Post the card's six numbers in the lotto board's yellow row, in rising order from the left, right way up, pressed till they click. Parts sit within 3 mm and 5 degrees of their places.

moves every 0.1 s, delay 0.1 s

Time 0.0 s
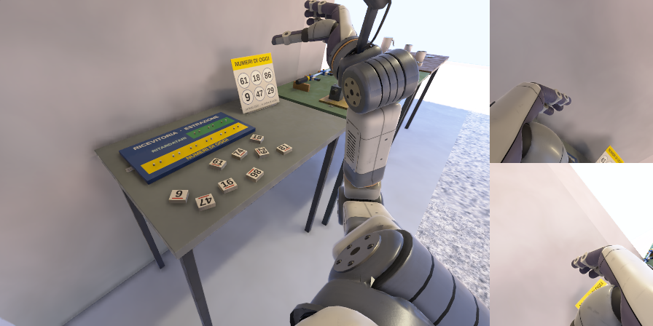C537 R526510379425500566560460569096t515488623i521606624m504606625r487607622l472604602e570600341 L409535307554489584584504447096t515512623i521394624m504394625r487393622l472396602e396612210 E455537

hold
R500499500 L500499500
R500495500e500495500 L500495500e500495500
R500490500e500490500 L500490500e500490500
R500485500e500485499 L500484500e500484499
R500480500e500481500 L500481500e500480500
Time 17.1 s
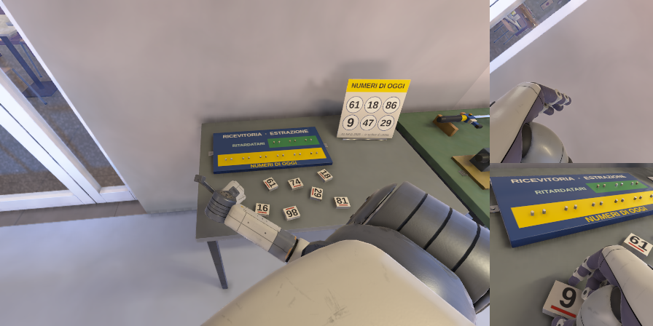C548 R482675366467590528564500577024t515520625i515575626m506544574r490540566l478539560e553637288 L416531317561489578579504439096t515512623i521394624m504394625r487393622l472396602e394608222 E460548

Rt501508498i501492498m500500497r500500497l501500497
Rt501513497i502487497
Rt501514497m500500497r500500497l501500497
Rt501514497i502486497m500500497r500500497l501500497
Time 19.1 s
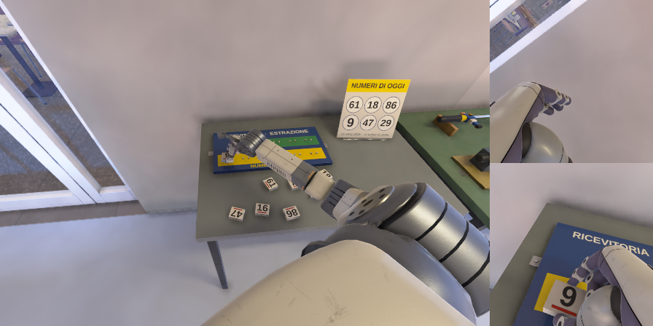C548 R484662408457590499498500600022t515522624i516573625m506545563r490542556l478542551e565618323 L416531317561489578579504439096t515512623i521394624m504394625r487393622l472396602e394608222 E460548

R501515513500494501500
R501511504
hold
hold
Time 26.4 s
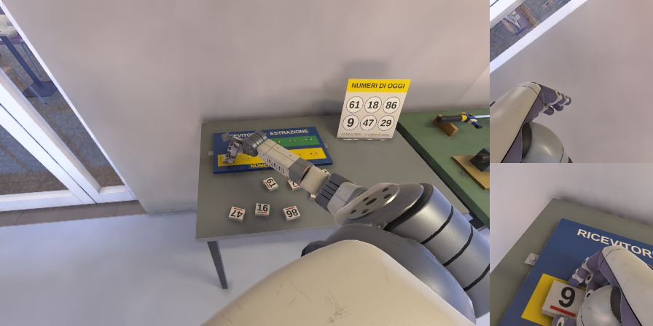C548 R484670412456590497492500600023t515520624i515573625m506544564r490541557l478541552e562616327 L416531317561489578579504439096t515512623i521394624m504394625r487393622l472396602e394608222 E460548

R510482497499502501500t501490500i500510500m500500502r500500502l500500502
R524481492499507501500m500500505l500500503
R539484488499512502500m500500506r500501504
R548492484500515503500t500498500m500500506r500500504l500500503
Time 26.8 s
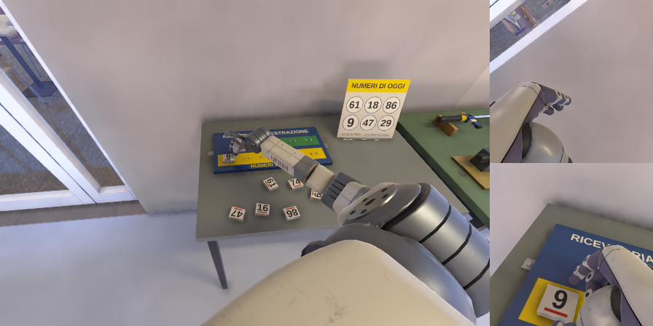C548 R487664412455589498495500600033t515514625i515580625m506544567r490540560l478540554e567615326 L416531317561489578579504439096t515512623i521394624m504394625r487393622l472396602e394608222 E460548

R553498483500516503500r500500504
R553501483500517503500
R553501484501517503500m500500501r500500502l501500501
R552503483501517504500l501499502
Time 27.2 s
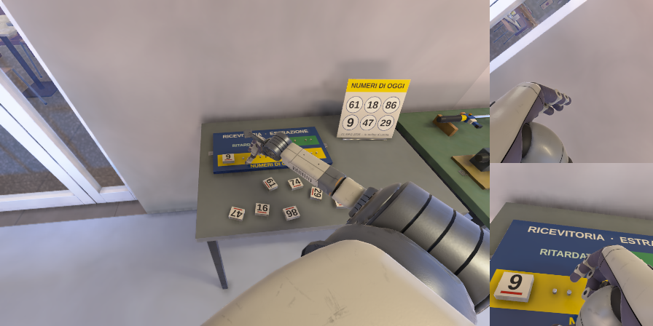C548 R508661406452587509518500598039t515510625i515584625m506544574r490540564l478540558e582616315 L416531317561489578579504439096t515512623i521394624m504394625r487393622l472396602e394608222 E460548

R552503484501516503500l501500501e524502463
R552503484501517503500l500499501e520501463
R553502483501517503500
R552502483502517503500
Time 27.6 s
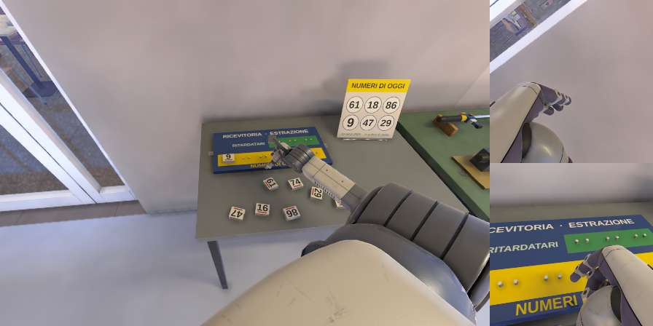C548 R527661401452585520538500592039t515510625i515584625m506543574r490540566l479539559e592617299 L416531317561489578579504439096t515512623i521394624m504394625r487393622l472396602e394608222 E460548

R552502483502517503500
R551503483502517502500
R551502484502516502500e503503465
R552503484502517502500e502502466
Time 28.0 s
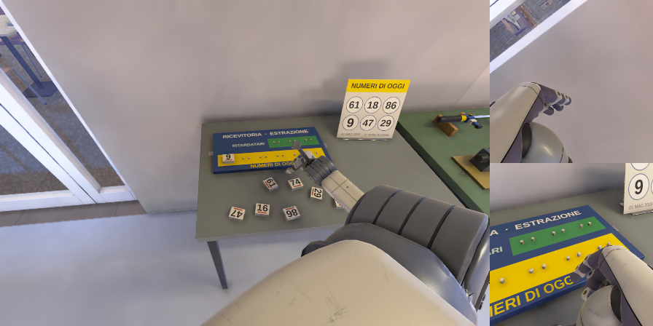C548 R551662394455582535561500579039t515510625i515584625m506543574r490540566l478539560e596619283 L416531317561489578579504439096t515512623i521394624m504394625r487393622l472396602e394609222 E460548

R552502484502517502500e499502468
R551503483502517502500e495503469
R549502484503516502500e494503472
R545502485503515502500e493504476
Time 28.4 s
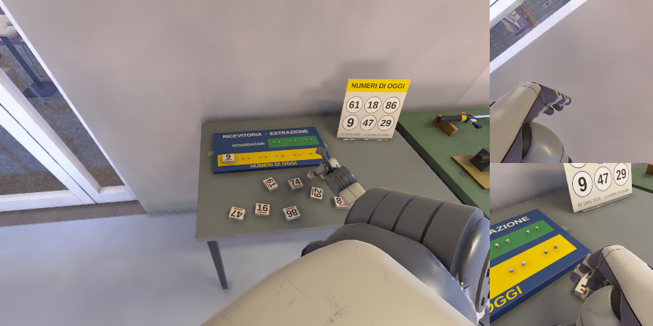C548 R572663387462580547578500563039t515510625i515584625m506543574r490540566l478539560e596620269 L416531317561489578579504439096t515512623i521394624m504394625r487393622l472396602e394609222 E460548

R537501489502513501500e494503483
R526502492501509500500
R515501496501505500500
hold
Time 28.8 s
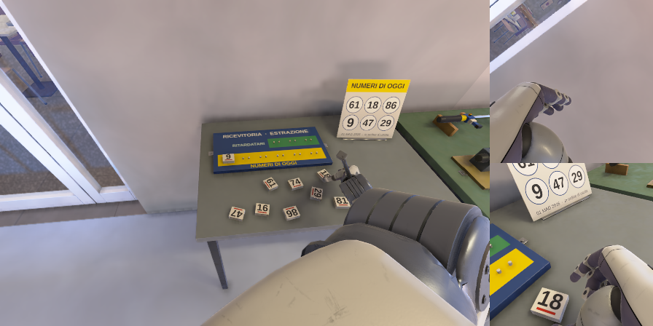C548 R588663383469577556588500548039t515510625i515584625m506543574r490540566l478539560e594621262 L416531317561489578579504439096t515512623i521394624m504394625r487393622l472396602e394608222 E460548

hold
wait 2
R500500500
R499501503t500501500i500497500
R496503508t500506500i500493500m500500499r500500499l501500499
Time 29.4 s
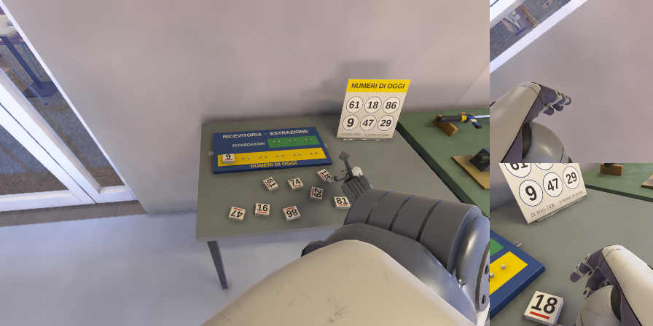C548 R590663383470577557589500546039t515510625i515584625m506543574r490540566l478539560e593621261 L416531317561489578579504439096t515512623i521394624m504394625r487393622l472396602e394609222 E460548

R492508515t500501500i500498500m500500501r500500501l501500500
R489514522t501508500i501493500m500500499r500500499l500501499
R489519523t500501500i500502500m500500501r500500501l500500501
R492521516
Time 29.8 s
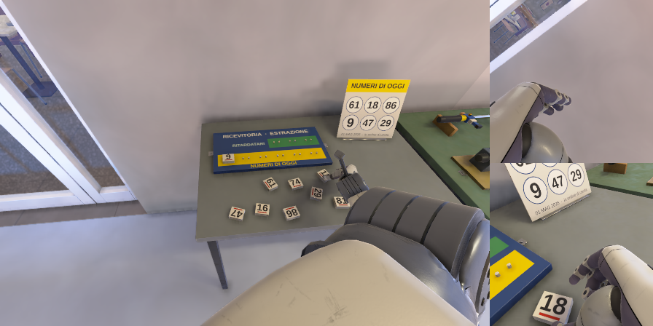C548 R587666387470577557589500546034t515513625i515579625m506543574r490540566l479539559e590624267 L416531317561489578579504439096t515512623i521394624m504394625r487393622l472396602e394609222 E460548

R496520507t500498500e493505509
R499515501t500498500i500501500e497502504
R500508500e498501502
Re498501500
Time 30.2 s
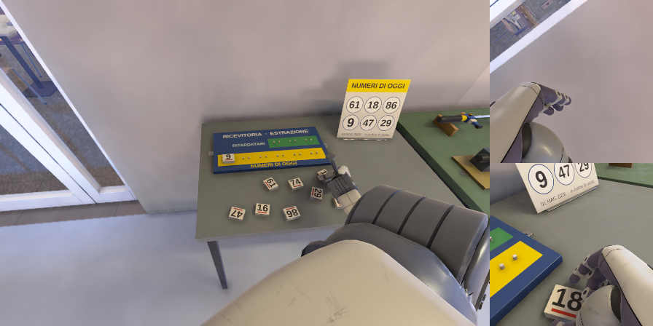C548 R585674392470577557588500547033t515514625i515581625m506543575r490540566l479539560e587626271 L416531317561489578579504439096t515512623i521394624m504394625r487393622l472396602e394608222 E460548

hold
hold
R501500500t500511500i500489500
Rt500505500i500496500m500500499r500500499l500500499
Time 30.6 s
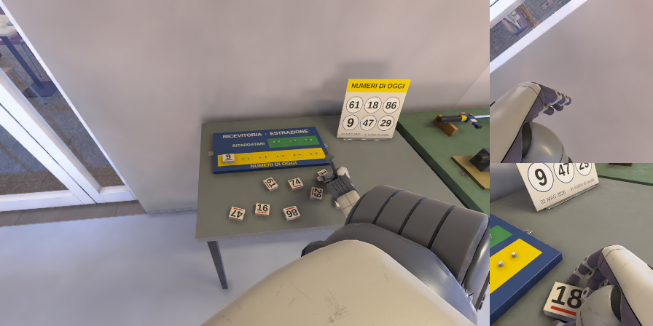C548 R585675392470577557589500547034t515513625i515580625m506543575r490540566l479539560e586627271 L416531317561489578579504439096t515512623i521394624m504394625r487393622l472396602e394609222 E460548

R501500500t500504500i500497500r499500500
Ri500499500
Rt500506499i501492499r500500499
R500499500t500512498i501487498m500500497r500500497l501500498
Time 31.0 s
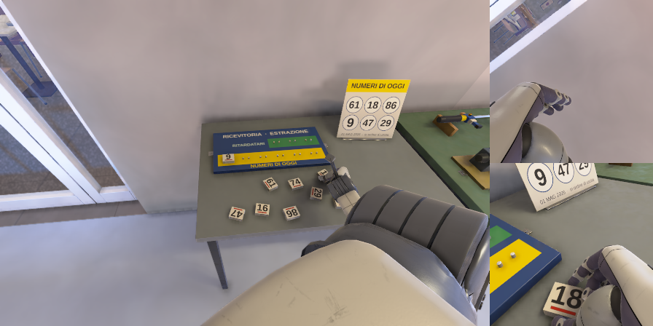C548 R585675392470577557589500547025t515519625i515574625m506543574r490540566l479539559e586627271 L416531317561489578579504439096t515512623i521394624m504394625r487393622l472396602e394609222 E460548

R500492500t500502500i500499500m500500501r500501500l500500501
R499483500500499500500t500507499i500494499m499500500r500501500l500501500
R491472503500495500500t501512498i501489498m500500498r500501498l500501498
R480467506500491500500t502515497i502486497
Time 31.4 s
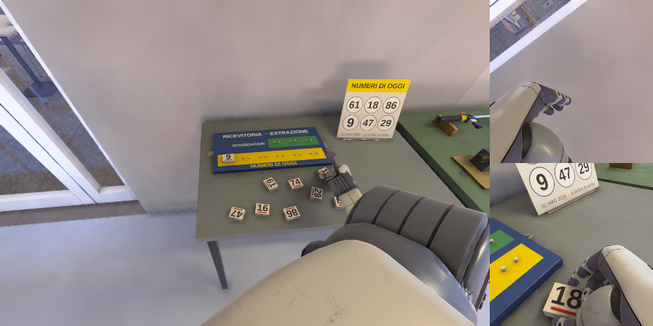C548 R584671392470577556588500547023t515520625i515573625m506543573r490541565l478539559e588626271 L416531317561489578579504439096t515512623i521394624m504394625r487393622l472396602e394609222 E460548

R467473511500486500500m500500497r500500497
R459484513500482500500t501515497i501485497m500500497r500500497l501501498e518487519
R455493515500480500500i501485497m500500497l501501498e516486524
R454498515500480500500m500500497r500500497l501501498e513487527
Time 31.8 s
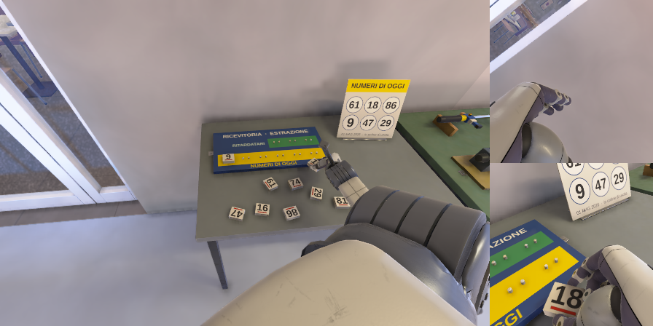C548 R571661396459577549577500564022t515521624i515572625m506544569r490541561l479540555e594621276 L416531317561489578579504439096t515512623i521394624m504394625r487393622l472396602e394608222 E460548

R454500515500480501500m500500497r500501497l500500498
R454500514500480501500
R454499514500480500500m500500497r500501497l500500498
R454500515500480500500
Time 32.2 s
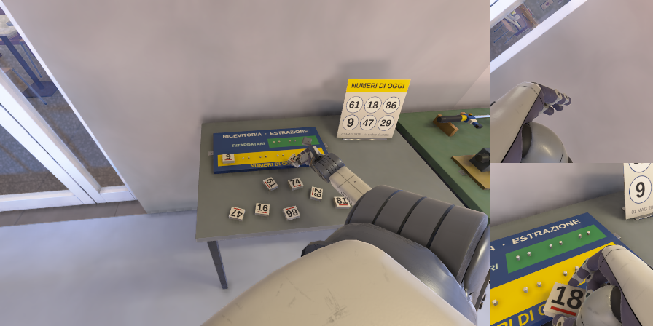C548 R551661402447577536556500583022t515521624i515572625m506544566r490542558l479541553e598616287 L416531317561489578579504439096t515512623i521394624m504394625r487393622l472396602e394608222 E460548

R454500515500480500500
R454500515500480500500m500501499r499501499l500501499e501476546
R453500515500480500500e497474549
R454500515499480500500e492474550
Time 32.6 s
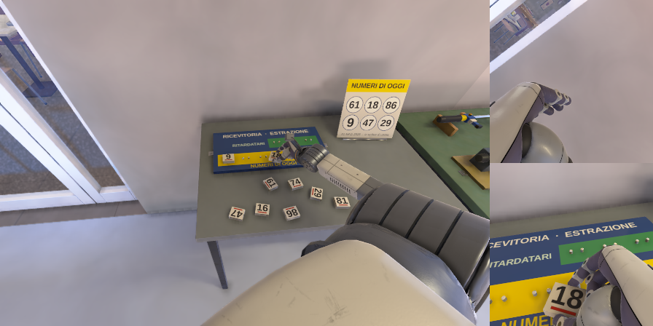C548 R532661407439577520530500595022t515521624i515572625m506544563r490542556l478541552e599609304 L416531317561489578579504439096t515512623i521394624m504394625r487393622l472396602e394609222 E460548

R453500515499480501500
R454500515500480500500
R457504514500481500500
R462509513500484500500
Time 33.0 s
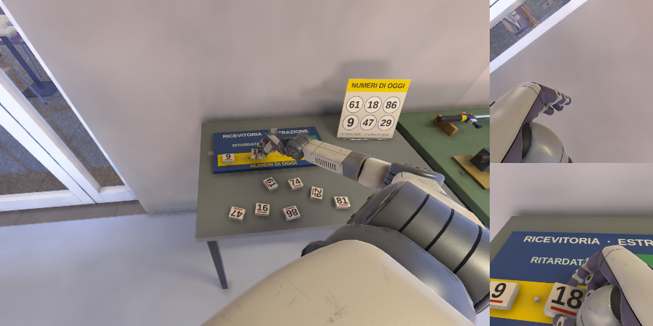C548 R515661411436577504507500600022t515521624i515572625m506544563r489543556l478542551e593599323 L416531317561489578579504439096t515512623i521394624m504394625r487393622l472396602e394608222 E460548

R475513509500489500500
R486514503500494500500
R495509500
R498504500
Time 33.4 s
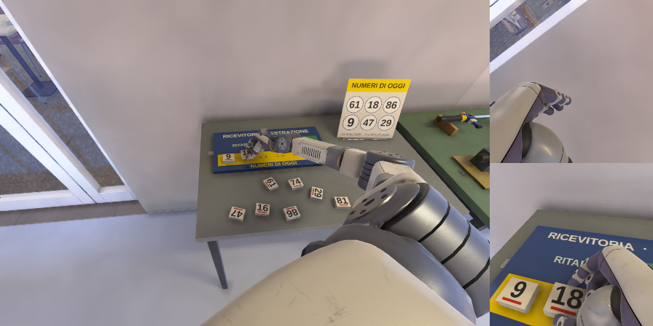C548 R504666415437577493489500599022t515521624i515572625m506544563r489543556l478542551e583599332 L416531317561489578579504439096t515512623i521394624m504394625r487393622l472396602e394608222 E460548

hold
hold
hold
R499501499
R499502499
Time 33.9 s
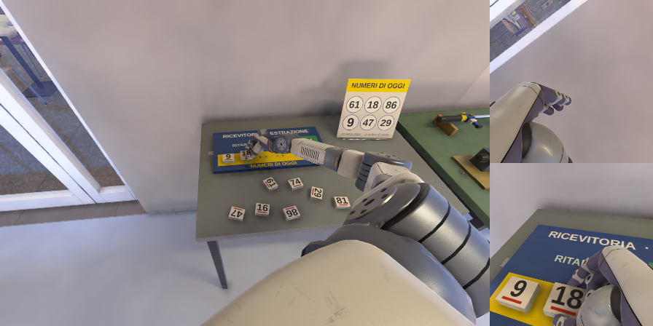C548 R504667415437577493489500599022t515521624i515572625m506544563r489543556l478542551e582600332 L416531317561489578579504439096t515512623i521394624m504394625r487393622l472396602e394608222 E460548

R499504499
R499505500
R500507500
R500507500
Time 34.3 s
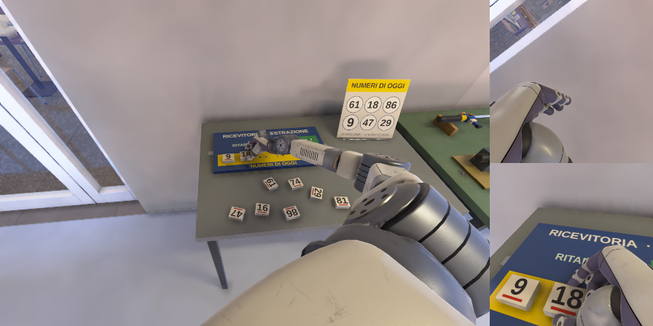C548 R503668415437577493489500599022t515521624i515572625m506544563r489543556l478542551e581601332 L416531317561489578579504439096t515512623i521394624m504394625r487393622l472396602e394608222 E460548

R500505500
hold
hold
hold
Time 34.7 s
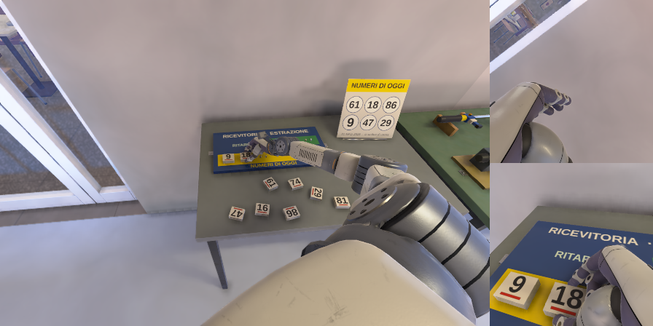C548 R503670415437577493490500599022t515521624i515572625m506544563r489543556l478542551e580602332 L416531317561489578579504439096t515512623i521394624m504394625r487393622l472396602e394608222 E460548

Rt500511498i502489498
Rt500504499i501496499
Rt500499500i500501500
Rt500497500i499503500
R500501500t500495500i499505500
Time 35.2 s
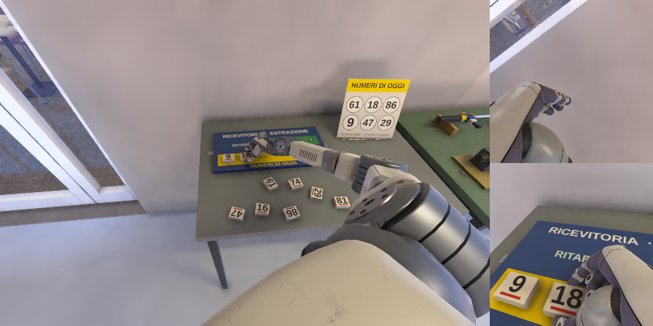C548 R503670415437577493489500599024t515520624i515574625m506544563r489543556l478542551e580602332 L416531317561489578579504439096t515512623i521394624m504394625r487393622l472396602e394608222 E460548

Rt500494500i500506500m500499505r500500503l501498502
Rt500496500i500504500m500500506r500499504l500499502
Rm500500506r500498507l501498505
R500498500m500500506r500499504l500500504
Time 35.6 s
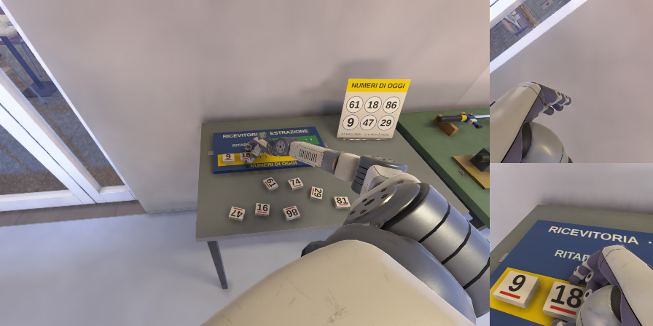C548 R503670415437577493489500599032t515514624i515579625m506544568r490542559l478541553e580602331 L416531317561489578579504439096t515512623i521394624m504394625r487393622l472396602e394608222 E460548

R500494500m500499505r500501503l500499502
R499489501500500499500t500501500r500500502l500500502
R499488504501500496500m500500502
R499490509501500494500r500500502
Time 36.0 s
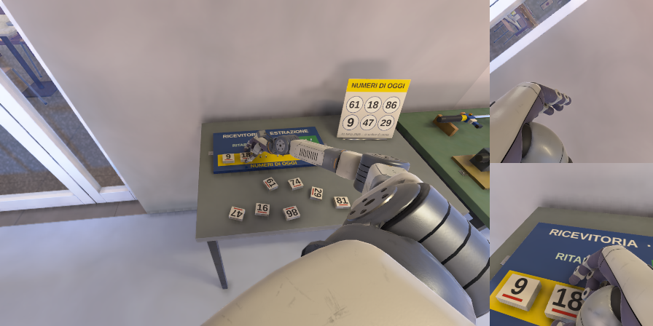C548 R503667415437578493489500599032t515514624i515579625m506543574r490541564l478540557e581601332 L416531317561489578579504439096t515512623i521394624m504394625r487393622l472396602e394608222 E460548

R498494515501500494500r500500502l501500502
R498499520500500495500
R498504517500500497500r500499501
R499508511500500498500
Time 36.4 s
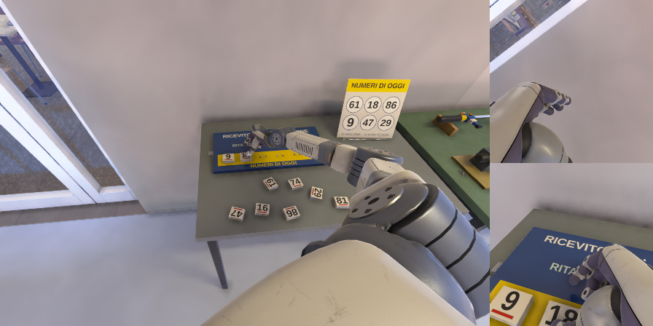C548 R503666421443582494489500599032t515515624i515579625m506543574r490541566l479540559e578599335 L416531317561489578579504439096t515512623i521394624m504394625r487393622l472396602e394608222 E460548

R500513504
R500517501
R499521499
R498524499t494503500
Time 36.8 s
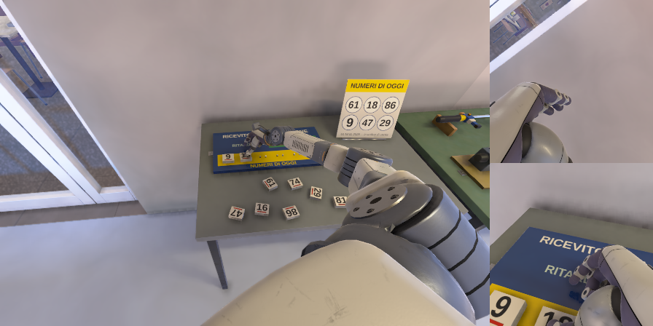C548 R503667425444582494490500599034t520512624i515579625m506543574r490540566l479540559e573601338 L416531317561489578579504439096t515512623i521394624m504394625r487393622l472396602e393609223 E460548

R496524499t491503500
R495521498t489504500
R494511498t487505500
R495501497t486506500e508494500
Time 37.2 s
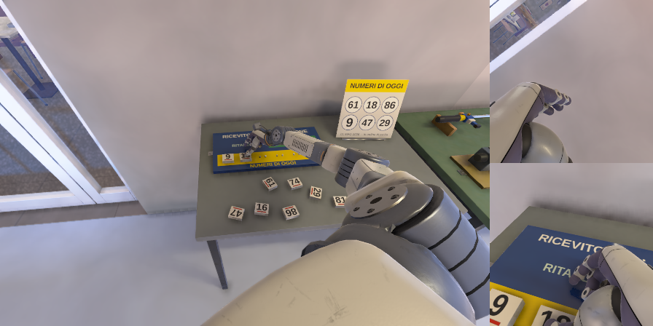C548 R503668425443582493489501599034t523512624i515579625m506543574r490540566l479540559e571602338 L416531317561489578579504439096t515512623i521394624m504394625r487393622l472396602e393609223 E460548

R496496497t486505500e511492500
R499494495t488504500e513492499
R502496487
R504498479t495502500
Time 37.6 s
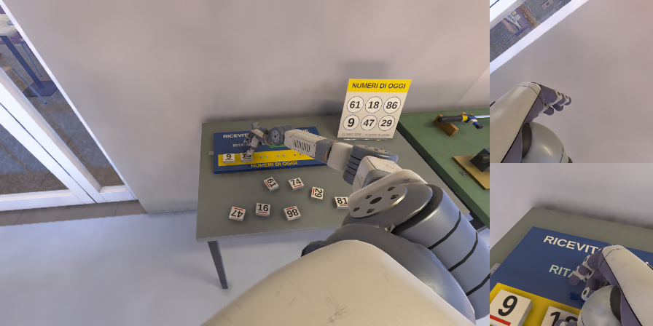C548 R502666422444583493489502599030t511517624i515579625m506543574r490540566l479540559e576599336 L416531317561489578579504439096t515512623i521394624m504394625r487393622l472396602e394608222 E460548

R503504480t503499500
R501508487t505497500
R500511495t507496500
R499511499t505497500
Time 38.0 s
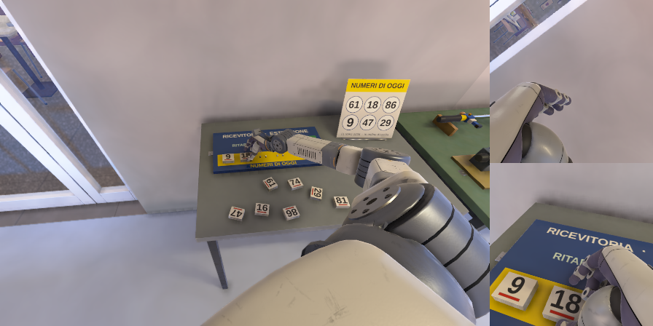C548 R503668415444583494489500599029t511517624i515579625m506543574r490540566l479540559e581598334 L416531317561489578579504439096t515512623i521394624m504394625r487393622l472396602e394608222 E460548

hold
hold
R501500500t501500500
hold
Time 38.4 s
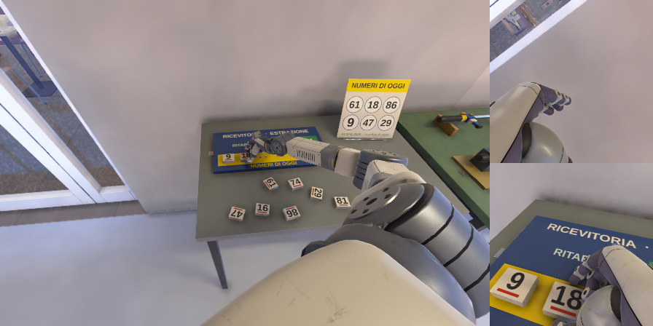C548 R503670415444583494489500599032t514515624i515579625m506543574r490540566l479540559e580599334 L416531317561489578579504439096t515512623i521394624m504394625r487393622l472396602e394608222 E460548

hold
Rt500505500i500495500
hold
Rt500505500i500495500
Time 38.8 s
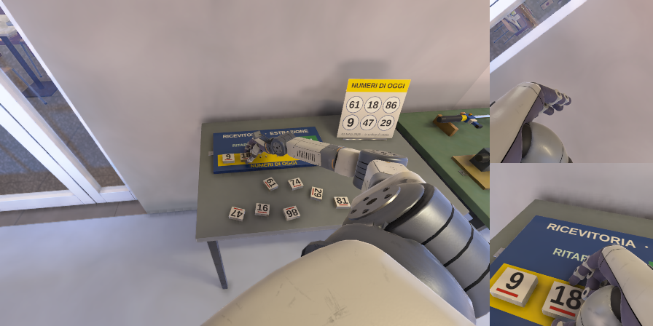C548 R503670415444583494489500599031t515515624i515578625m506543574r490540566l479540559e580599334 L416531317561489578579504439096t515512623i521394624m504394625r487393622l472396602e394608222 E460548

Rt500504500i500495500
Rt500501500i500498500
Rt501506499i501494499m500500498r500500499l500500499
Rt501511498i502489498m500500497r500500497l500500497
Rt501514497i502487497m500500497
R500499500t501515497i501486497m500500497r500500497l501501497
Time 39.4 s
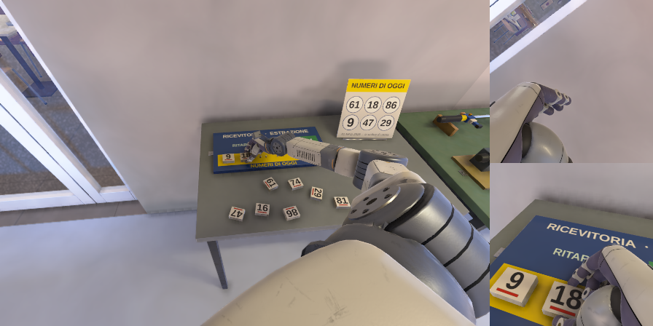C548 R503670415444583494489500599023t515520624i515572625m506544573r490540565l478540558e580599334 L416531317561489578579504439096t515512623i521394624m504394625r487393622l472396602e394608222 E460548

R500497500m500500497r500500497l501501498
R500496500m500500497l501501498
Rm500500497r500500497l500500498
hold
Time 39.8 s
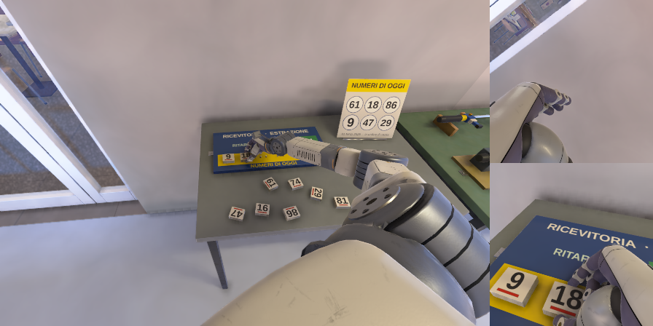C548 R503670414445583494489500599022t514521624i515572625m506544569r490540561l479541555e581599333 L416531317561489578579504439096t515512623i521394624m504394625r487393622l472396602e394608222 E460548

Rm500500497r500501497l500500498
hold
Rt502511498i502490498r500500498
R500498500t501504500i501497500m500500501r500499501
R500497500t500499500i500501500m500500502l500500501
R501490500t500497500i500503500
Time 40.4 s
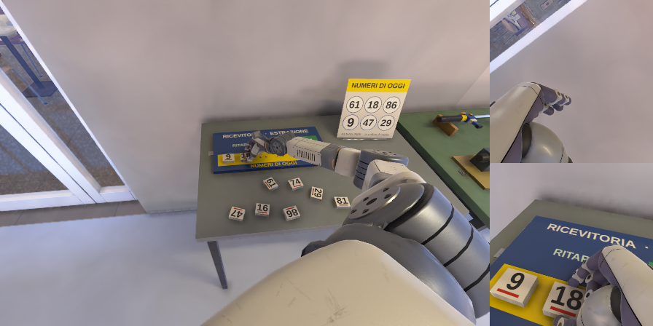C548 R503670415445583494489500599023t514520624i515573625m506544566r490540558l478541552e581599333 L416531317561489578579504439096t515512623i521394624m504394625r487393622l472396602e394608222 E460548

R502483498500501500500t500495500i499505500
R508481491500507500500t501490500i500511500m500500503r500500502l501499502
R515484484500513500500t501492500i500509500m500500505l501499504
R520488481500517500500m500500506r500501504
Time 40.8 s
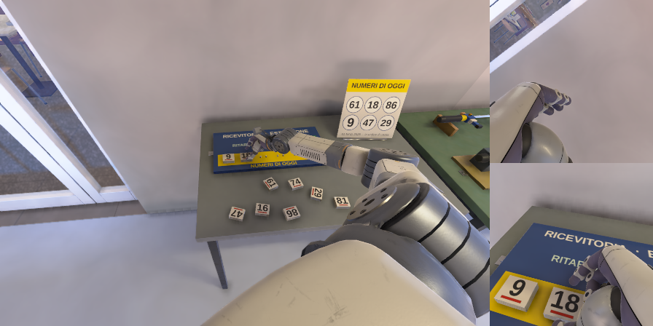C548 R505663413444583497496500600035t514512625i514581625m506543568r490540560l479540554e585597332 L416531317561489578579504439096t515512623i521394624m504394625r487393622l472396602e394608222 E460548

R522494480500519500500r500500504l500499504
R522500479500520500500r500501503l500500502
R522502479500521500500m500500501r500500502l500500502
R522502480500520500500r500500502
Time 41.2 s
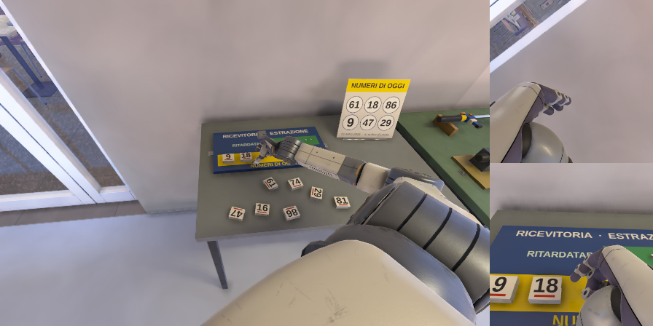C548 R514661405446583512522500598039t515509624i515584625m506543573r490540564l479539559e593602321 L416531317561489578579504439096t515512623i521394624m504394625r487393622l472396602e394608222 E460548

R522502479499520500500
R522502479500520500500e503516473
R521502479500520500500
R521502479500520500500
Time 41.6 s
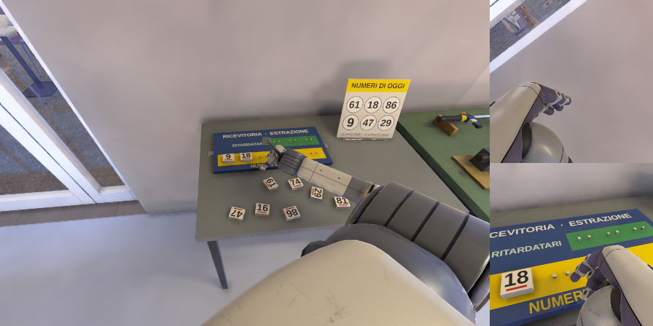C548 R523661398451583527549500587039t515509624i515584625m506543574r490540566l479539559e596609309 L416531317561489578579504439096t515512623i521394624m504394625r487393622l472396602e394608222 E460548

R521501480499520499500
R520501480499520499500
R520501480500520500500e494514478
R521503479500520500500e494513478
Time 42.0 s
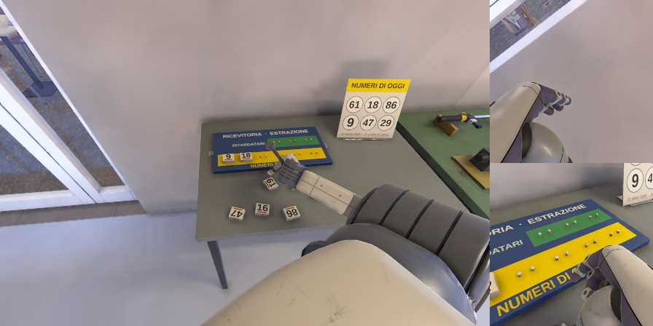C548 R533661390461583539571500570039t515509624i515584625m506543574r490540566l479539559e595615298 L416531317561489578579504439096t515512623i521394624m504394625r487393622l472396602e394608222 E460548

R521502480500520500500e492512480
R520502480499520500500e491512481
R520501480499520500500e490511483
R521501480500520499500e490511483
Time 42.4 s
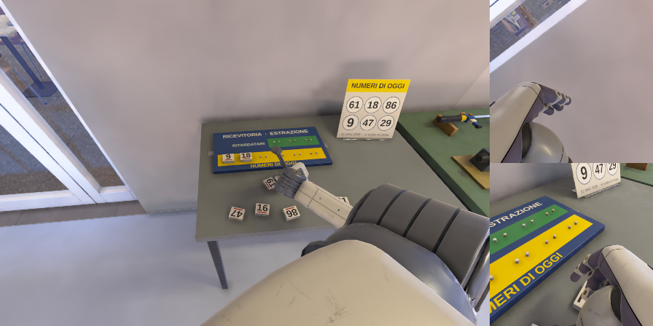C548 R542662382473583548588501548039t515509624i515584625m506543574r490540566l479539559e592620290 L416531317561489578579504439096t515512623i521394624m504394625r487393622l472396602e394608222 E460548

R520502481500520499500e489511485
R520502480500520500500e488510486
R520501481500520500500e488509487
R521501481499520500500e488509487
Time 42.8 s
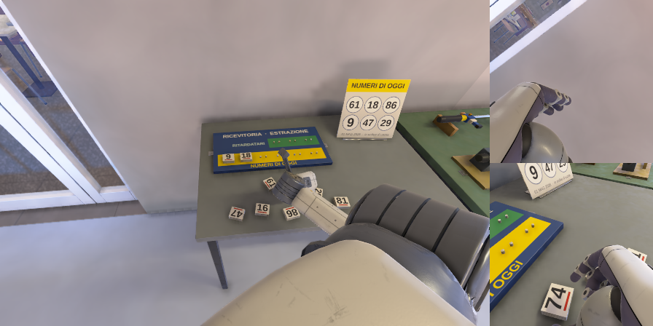C548 R551663374488583554598501522039t515509624i515584625m506543574r490540566l479539559e588625283 L416531317561489578579504439096t515512623i521394624m504394625r487393622l472396602e394608222 E460548

R521502481499520500500e488509489
R521502481500521500500e488508490
R520501481500520499500e487507490
R519501483500519499500e482509488
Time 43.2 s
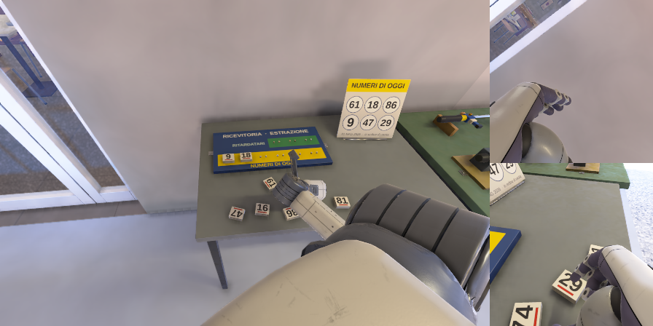C548 R560663367503584555600501493039t515509624i515584625m506543574r490540566l479539559e584628278 L416531317561489578579504439096t515512623i521394624m504394625r487393622l472396602e394608222 E460548

R517501485499517500500e478511486
R514501488500514500500e478510487
R509501491500510500500e483508491
R505501495e491504495
